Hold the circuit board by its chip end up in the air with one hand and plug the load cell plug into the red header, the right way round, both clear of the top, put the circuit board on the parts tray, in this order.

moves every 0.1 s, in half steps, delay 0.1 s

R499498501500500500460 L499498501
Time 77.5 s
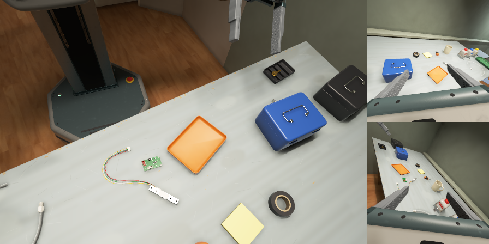C562 R416594279587541472487465407128e310632320 L550601357497547412409463483128e547632474

R506504503501498501460
R518512507503496503460
R540530514506492508460
R565548519509488514469
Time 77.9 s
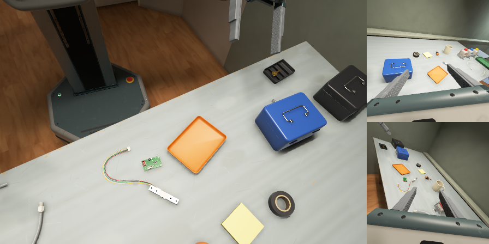C562 R418595279587542474488466407061e310632319 L551601357497547412409463483128e547632474

R587562526512484517500
R601572528514482520500
R607578531514480520500
R608578532516480521500
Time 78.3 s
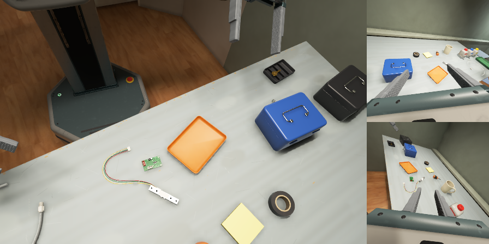C562 R433605283584551485500472404045e320633315 L551601357497547412409463483128e547632474

R607578531516478521500e604504479
R607578531516478521500e609502483
R607578531514478522500
R605578532514480522500
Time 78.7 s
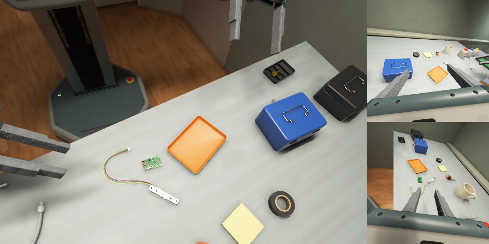C562 R451619288578562501515482403045e337633311 L551601357497547412409463483128e547632474

R605576532513480521500
R605576532514480520500
R597576530513482518500
R588574527512486517500
